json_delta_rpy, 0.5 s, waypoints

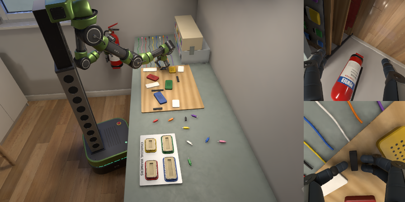R 618 15 874, 0 0 -100, 56 -83 0, 26, tips 0 -22 129, 12 21 130, -12 21 131. L 282 428 865, 33 34 -88, -94 6 -33, 126, tips 0 75 145, 12 -74 147, -12 -74 147. Base. Camera 21 -1331 1813, 25 70 -67, 92 -38 -6

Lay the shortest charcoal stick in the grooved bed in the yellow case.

{"right": {"position": {"x": 0.4, "y": 0.3, "z": -3.2}, "rotation": {"roll": 0.0, "pitch": -0.1, "yaw": 0.0}, "grip": 0.16, "thumb": {"thumb_x": 0.0, "thumb_y": 4.0, "thumb_z": 0.0}, "index": {"index_x": 0.0, "index_y": -5.0, "index_z": 0.0}, "middle": {"middle_x": 0.0, "middle_y": -5.0, "middle_z": 0.0}}, "left": {"position": {"x": 0.0, "y": 0.2, "z": -0.1}, "rotation": {"roll": 0.1, "pitch": 0.0, "yaw": 0.0}}}
